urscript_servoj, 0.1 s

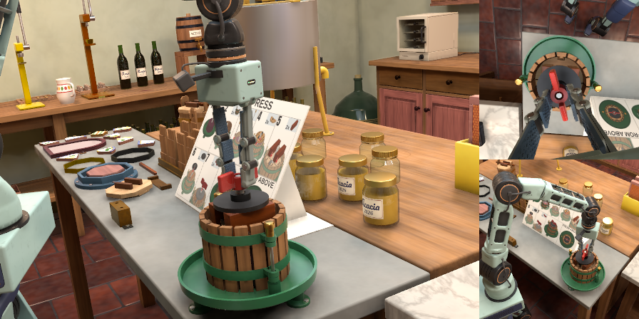R joints -28 17 -35 108 11 59 124, 467 -15 223, 0 0 -100, -69 72 0, 30. Torso joints 405. Base. Camera 426 -911 493, 5 96 -27, 99 -8 -9
servoj([-0.4890, 0.2961, -0.6159, 1.8822, 0.1991, 1.0221, 2.1666])
rq_move(200)
set_torso([0.405])
set_base([0.000, 0.000, 0.0000])

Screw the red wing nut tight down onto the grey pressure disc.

servoj([-0.4893, 0.2973, -0.6163, 1.8834, 0.2001, 1.0201, 2.1735])
rq_move(255)
